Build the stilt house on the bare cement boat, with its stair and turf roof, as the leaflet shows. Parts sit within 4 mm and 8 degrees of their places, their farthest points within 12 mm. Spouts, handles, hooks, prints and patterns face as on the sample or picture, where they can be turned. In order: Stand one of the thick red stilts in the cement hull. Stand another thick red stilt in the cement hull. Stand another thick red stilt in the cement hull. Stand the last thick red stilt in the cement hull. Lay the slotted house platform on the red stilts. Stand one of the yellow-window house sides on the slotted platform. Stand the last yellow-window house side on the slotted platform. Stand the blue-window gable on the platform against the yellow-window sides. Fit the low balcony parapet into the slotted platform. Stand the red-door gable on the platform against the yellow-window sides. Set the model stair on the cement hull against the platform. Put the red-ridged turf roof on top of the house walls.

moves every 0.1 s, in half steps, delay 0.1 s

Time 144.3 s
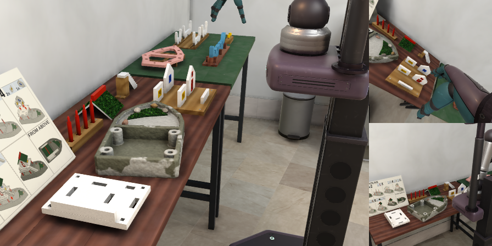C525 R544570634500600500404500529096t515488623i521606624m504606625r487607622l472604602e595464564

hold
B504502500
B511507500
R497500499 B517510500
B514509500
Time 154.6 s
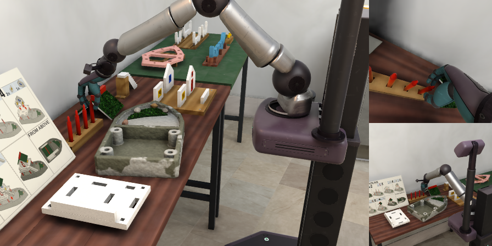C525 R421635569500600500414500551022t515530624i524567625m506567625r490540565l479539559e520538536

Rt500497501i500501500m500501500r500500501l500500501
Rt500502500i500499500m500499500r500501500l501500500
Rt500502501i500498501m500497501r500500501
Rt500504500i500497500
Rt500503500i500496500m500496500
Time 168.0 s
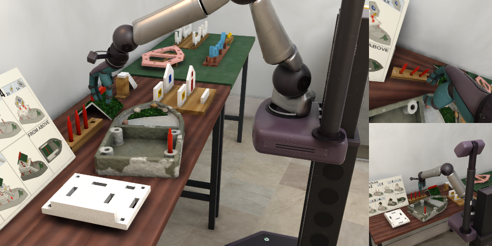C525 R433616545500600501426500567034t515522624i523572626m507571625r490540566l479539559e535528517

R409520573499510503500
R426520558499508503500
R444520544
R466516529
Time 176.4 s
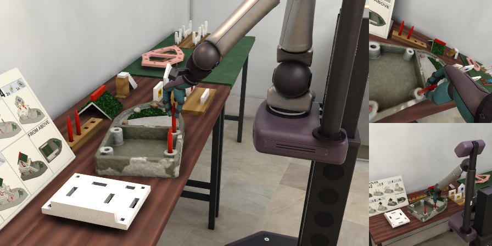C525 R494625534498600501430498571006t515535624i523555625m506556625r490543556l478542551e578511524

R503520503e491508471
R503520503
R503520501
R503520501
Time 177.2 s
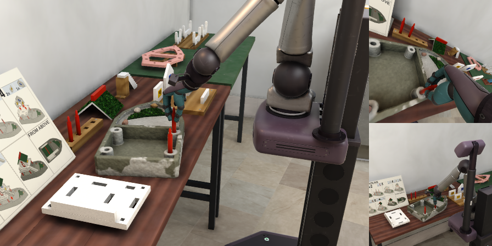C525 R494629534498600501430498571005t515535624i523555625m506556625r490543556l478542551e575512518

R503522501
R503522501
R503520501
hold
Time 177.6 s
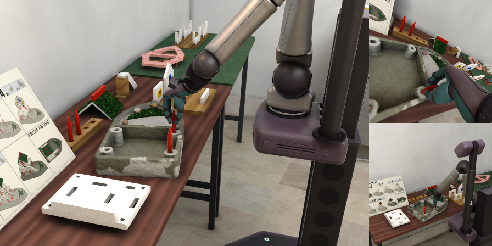C525 R494631534498600501430498571005t515535624i523555625m506556625r490543556l478542551e574513516

R503516503i500495499m500496498
hold
R501498502
R501496502
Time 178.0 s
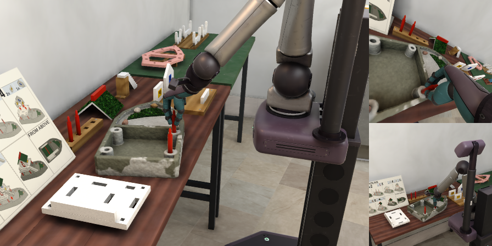C525 R494632534498600501430498571005t515535624i524554625m506556624r490543556l478542551e574513516

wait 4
R503500503
R501500504t501506498i499497498m500497499
Rt500502500i500499500m500499500
Rt500499500i500501500m500501500
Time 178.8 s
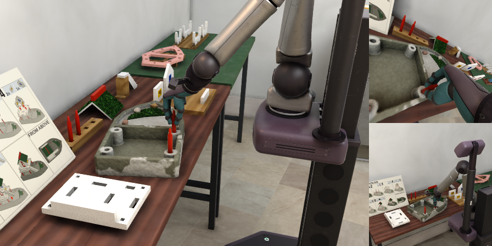C525 R494631535499600501430498571007t515534624i524555625m506557625r490543556l478542551e574513516

Rt500497500i500503500m500503500
Rt500496500i500504500m500504500
Rt500497500
Rt500499500i500505500m500502500r500499502l500499501
Rt500501500m500502500r500499504l500499504
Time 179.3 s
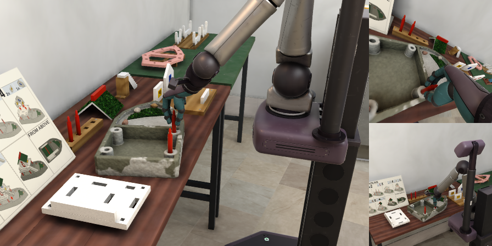C525 R494631535499600501430498571014t515530624i524559625m506561625r490543556l478542551e574513516

R503496501t500502500m500501500r500498507l500499503
R503484501i499501500r500499506l501499505
R503472501
R503460501m500500501r500500502l500500503
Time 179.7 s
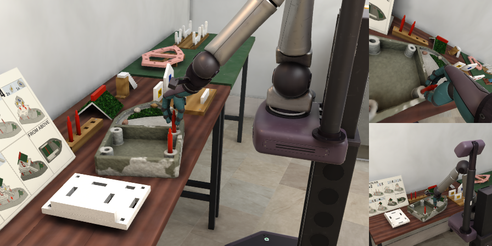C525 R494630535499600501430498571015t515532624i524562625m506562625r490541563l478540556e575512518

R503456501r500500502l500500502
R503454501
R503454503r500500502
R503454501l500500501
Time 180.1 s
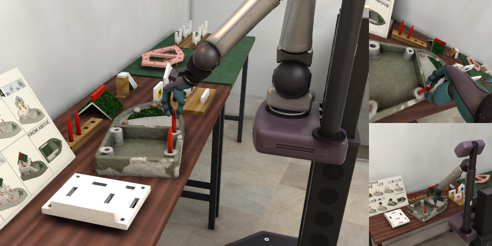C525 R494623535499600501430498571015t515532624i523562625m506562626r490541565l478540558e580510527

R503456501
R503468501l501499501
hold
hold
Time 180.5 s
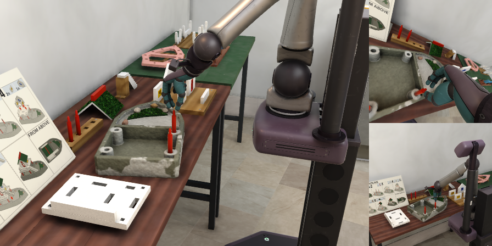C525 R494617535499600501430498571015t515532624i523562625m506562626r490540566l479539560e583510534

R501496502t500504500i500496500m500494500
hold
Rt500504500i500495500m500494499
Rt500504500i500495500m500494499
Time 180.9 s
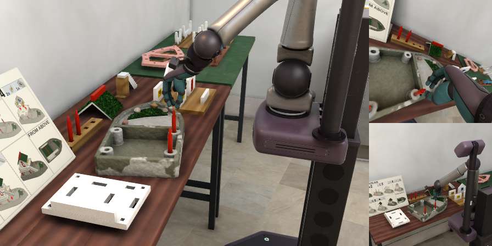C525 R494617535499600501430498571007t515535624i523559625m506557626r490540566l479539560e583509534

Rt500504500i500495500m500495500
Rt500504500i500495500m500496500
Rt500504500i500495500
Rt500502500i500499500
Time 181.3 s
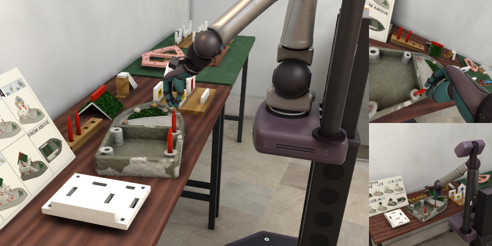C525 R494617535499600501430498571000t515540624i524553626m506551625r490540566l479539560e583509534

Rt500505499i499497499m500497499r500500498l500500499
Rt500506498i499497499r500500497l500500497
hold
Rt500504499i500498499r500500497l500500497
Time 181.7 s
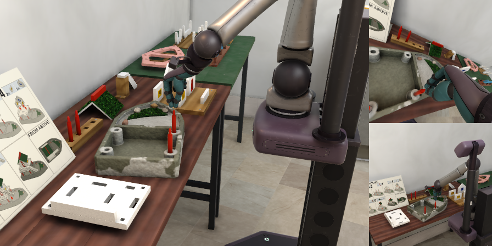C525 R494617535499600501430498571000t515542624i523551626m507551625r490540563l479539557e583509534

Rr500500497l500501498
hold
Rr499501499l500501499
R501500502
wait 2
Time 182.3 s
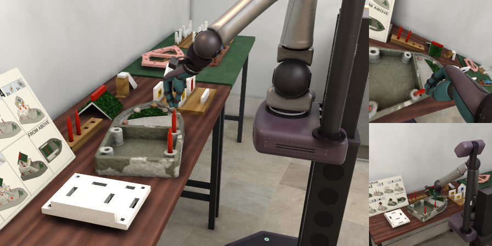C525 R494617535499600501430498571000t515542624i524551625m507550625r490541561l478540555e583510534

hold
R500502500
R502506499
R502508499
R504510500
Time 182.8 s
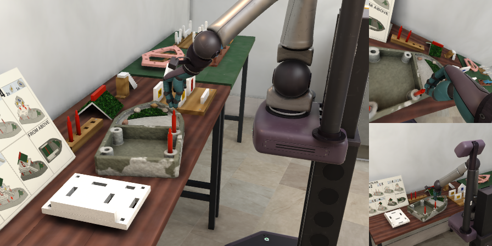C525 R494617535499600501430498571000t515542624i524551625m507550625r490541561l478540555e582510533

R504512500
R504512500
R503512501
R503512501
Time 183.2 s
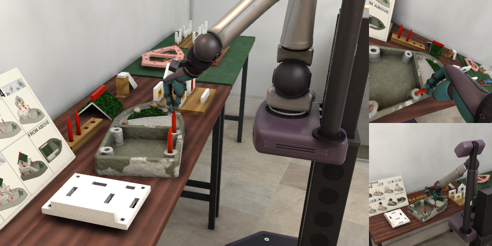C525 R494619534499600501430498571000t515542624i524551625m507550625r490541561l478540555e581510531

R503512501
R503514501m499497499
R501514502t501505498i499497499m499497499
R501516502r500500499
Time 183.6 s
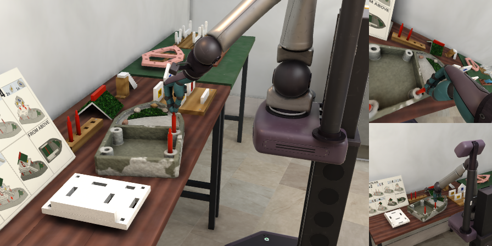C525 R495621534499600501430498571000t515544624i523550625m506548625r490541561l478540555e580510529

R501516502l501500499
R501518502r500501498
R501520504
R499520503
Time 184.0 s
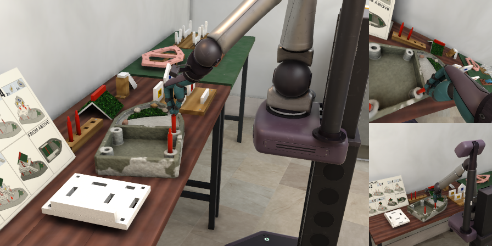C525 R495623534499600501430498571000t516542624i523550625m505546623r490541559l479540554e579510527

R500520504m501502501
R500520504m501500500
R503520503t499504499
R503524503t499505498
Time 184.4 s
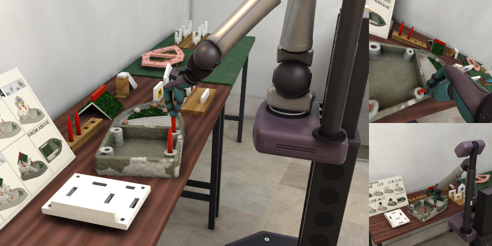C525 R494624534498600501430498571000t516542624i523548624m506546624r490542559l479540554e578511525

R503528503
R503532503
R505534502m500501501
R498500501500500500500
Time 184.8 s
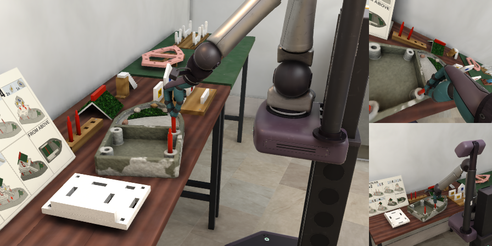C525 R494624534497600501430497571000t516540624i522546623m506544623r490542559l479540554e578511524

hold
hold
hold
hold
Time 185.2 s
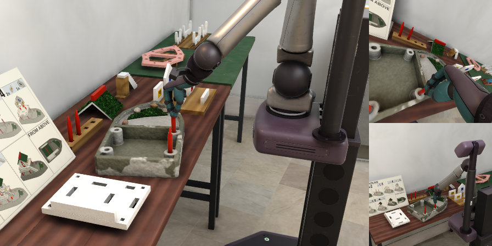C525 R494624534497600501430497571000t516540624i522547624m506545624r490542559l479540554e579511525

hold
R497502503
R497500503
hold
R497500503i501502501
Rt500502499i501506501m500505501r500500501l500500501
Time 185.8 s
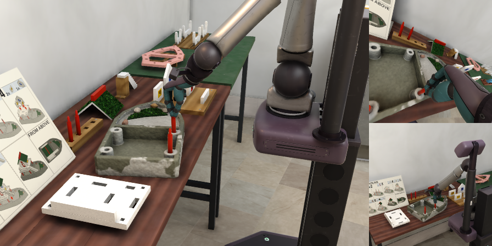C525 R494624534497600501430497571000t516540624i523547624m506546624r490542559l479540554e579511525

Rt500494500i502513502m501513502r500498503l501499502
Rt499489500i502517502m501518502r500498504l501498503
Rt499488500m501517502r500498504l501498503
Rt500493500i501513501m500516502r500500502l500500502
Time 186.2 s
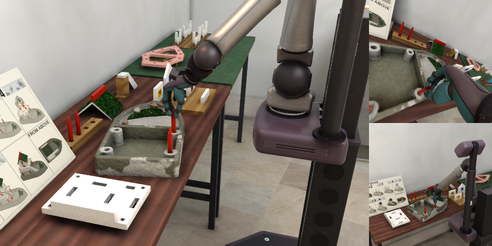C525 R494624534497600501430497571015t515531624i525562625m507561625r490540563l479538557e578511525

Ri499504500m500507501r500500502l500500501
Ri499500500m500501500l500500501
Rm500498500r500500502l500500501
hold
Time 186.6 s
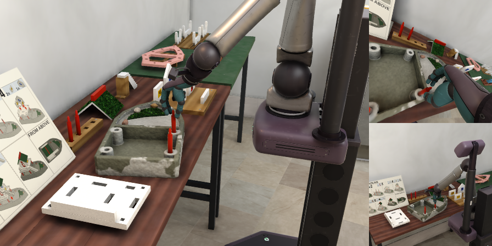C525 R493624534497600501430497571022t515529624i524565626m506566625r490540565l479538559e578511524

Rl500501501
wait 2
Rt500501500i500499500m500499500
Rt500505499i500497499m500497499r500501498l500500498
Rt500501500i500499500m500499500r500501500l501500500
Rt500504499i500497499m500498499r500500499l500500499
Rt500499500i500501500m500500501r500500501l500500501
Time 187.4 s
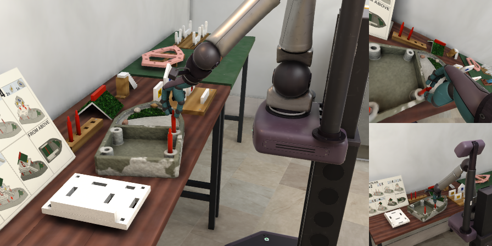C525 R493624534497600501430497571016t515532623i524562625m506563625r490540565l478539559e578511524

Rt500503500i500498500m500498500r500500499l500500499
Rt500502500r500500497l501500498
Rt500500501i500499500m500499500r500500501l500500501
Rt500501500i500499500m500498500r500500501l500500501
Rt499498500i500501500m500501500r500500502l500500502
R501498502t500499500m500501500
R499496503m500501500
Rt500503500i500496500m500496500
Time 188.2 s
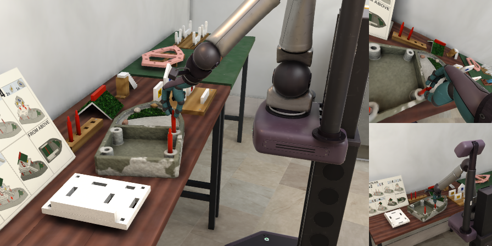C525 R493624534497600501430497571015t515532624i524562625m506562625r490540566l479539560e578511525

hold
Ri500496500m500495500
Rt500503500i500496500m500495500
Ri500496500m500495500
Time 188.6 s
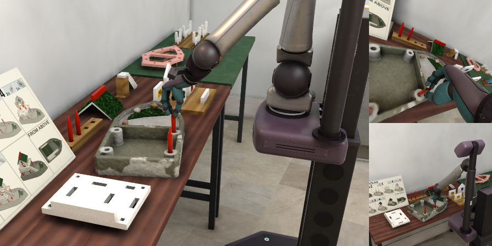C525 R493624534497600501430497571008t515535624i524558625m506557625r490540566l479539560e578511525

Rt500503501i500495500m500495500
Rt500498500i500495500m500500499
Rt500501500i499500500m500498499
Rt500505498i499500499m500497498r500500498l500500498
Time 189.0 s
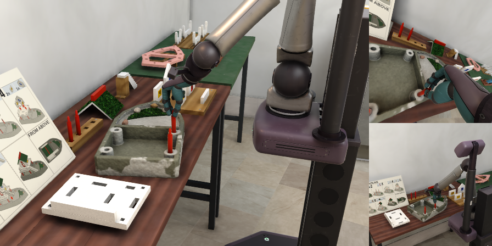C525 R493624534497600501430497571003t515535624i524552625m507555625r490540566l479539560e578511525

Rt500507498i499499499m500496499r500500497
Rr500500497l501500497
Rt500505499m499496499r500500497
Rr500500497l501501498
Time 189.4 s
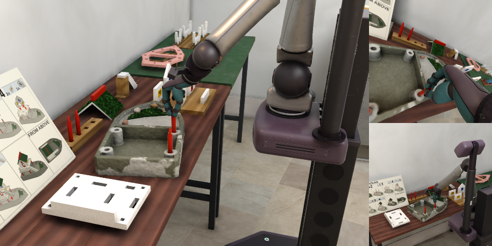C525 R493624534497600501430497571001t516537624i523551624m507554625r490540563l479539557e578511525

Rl500501498
Rr500501498
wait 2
R503502501
R504506500
R504510500
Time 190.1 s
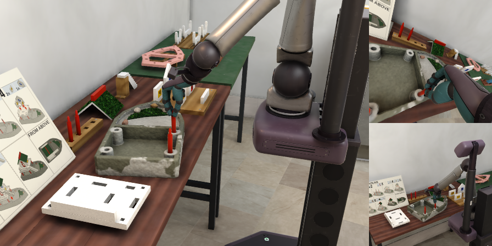C525 R493624534497600501430497571000t515537624i523551624m506553625r490541560l479540555e578511525

R504514500
R504516499
R502520499
R502520499
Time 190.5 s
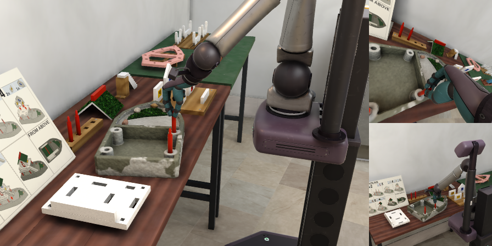C525 R493624534497600501430497571000t515536624i523551624m506552624r490541560l479540555e578511524

hold
hold
hold
R503508501
R503500501
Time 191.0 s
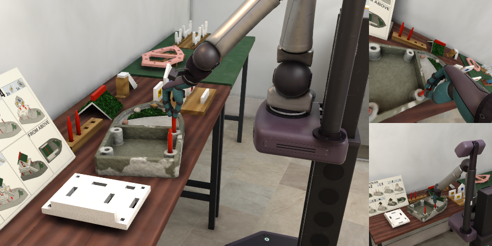C525 R493625534497600501430497571001t515536625i523551624m506551623r490541560l479540555e578511523

R503498501
Rt500505499l500500499
Rt500501500m500499500
Rt500499500i500501500m500501499l500500501
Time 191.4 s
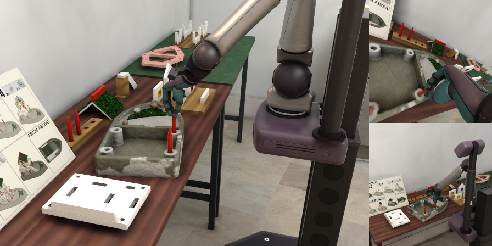C525 R493624534497600501430497571001t516535625i523551624m506552624r490541560l478540554e578511525

Rt500496500i500504500m500503499l500500501
Rt500495499i500506500m500505499
Rt500492500i501511501m500511501r500500502l500500502
Rt500496500i501510501m500510502r500500503
Rr500500503
